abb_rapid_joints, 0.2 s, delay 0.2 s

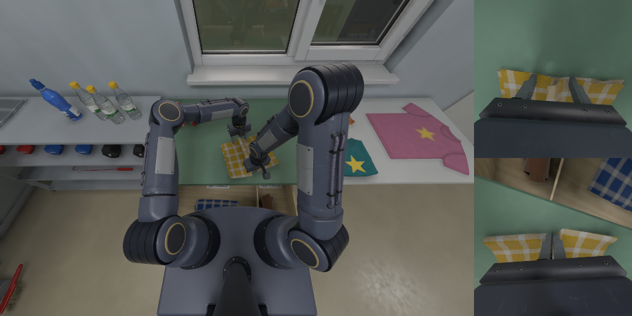R joints -34 48 -19 121 -18 17 14, 370 -84 779, 5 2 -100, -40 92 0, 3. L joints -2 76 37 64 -59 69 -109, 558 -13 775, -5 -2 -100, 35 -94 0, 63. Torso joints 485. Base. Head 0 60. Camera 39 0 1482, 50 0 -87, 0 -100 0
T_ROB_R: MoveAbsJ [-33.5,48.1,-18.6,121.2,-17.9,17.0,13.8], vmax, fine, tool0;
T_ROB_R: g_MoveTo 3.4;
T_ROB_L: MoveAbsJ [-1.6,76.4,37.1,64.4,-59.3,69.2,-108.5], vmax, fine, tool0;
T_ROB_L: g_MoveTo 63.2;
Set_torso [485.2];
Set_base [0.0,0.0,0.0];
Set_head [0.0,60.2];

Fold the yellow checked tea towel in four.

T_ROB_R: MoveAbsJ [-33.6,48.0,-18.6,121.2,-17.9,17.0,13.8], vmax, fine, tool0;
T_ROB_R: g_MoveTo 1.9;
T_ROB_L: MoveAbsJ [-2.4,77.3,37.1,63.2,-59.3,69.5,-109.2], vmax, fine, tool0;
T_ROB_L: g_MoveTo 80.5;
Set_base [-0.2,0.0,0.0];
